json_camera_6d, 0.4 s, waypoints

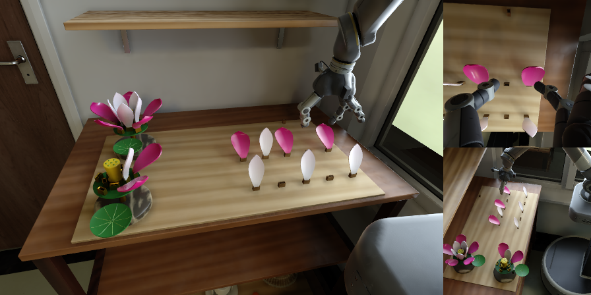R 316 -89 782, -3 71 70, 98 -11 15, 71, tips 0 -48 176, 30 125 157, 0 46 178, -30 124 157. Camera 488, 2 -82 -57
{"arm": {"position": [0.316, -0.089, 0.782], "rotation": [-0.182, -0.694, 0.696, 0.983, -0.105, 0.152], "gripper": 0.071, "thumb": [0.000, -0.048, 0.176], "index": [0.030, 0.125, 0.157], "middle": [0.000, 0.046, 0.178], "ring": [-0.030, 0.124, 0.157]}}

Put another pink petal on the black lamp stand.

{"arm": {"position": [0.355, -0.099, 0.801], "rotation": [-0.189, -0.702, 0.687, 0.982, -0.115, 0.152], "gripper": 0.072, "thumb": [0.000, -0.050, 0.176], "index": [0.030, 0.125, 0.157], "middle": [0.000, 0.046, 0.178], "ring": [-0.030, 0.124, 0.157]}}
